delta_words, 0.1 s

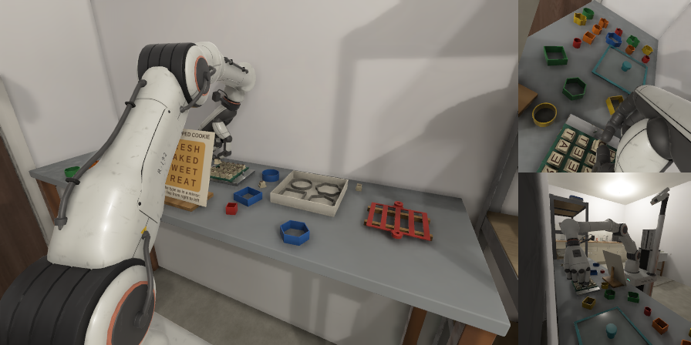R -154 323 873, 12 97 -20, -85 21 49, 0, tips 24 50 155, 26 79 157, 9 64 89, -14 61 80, -31 59 72. Base. Camera 1189, -1 39 92, 100 2 0

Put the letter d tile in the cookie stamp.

R down 4 ccw 1 close 1t501509496i501493497m500500500r500500500l501500500 B500500500
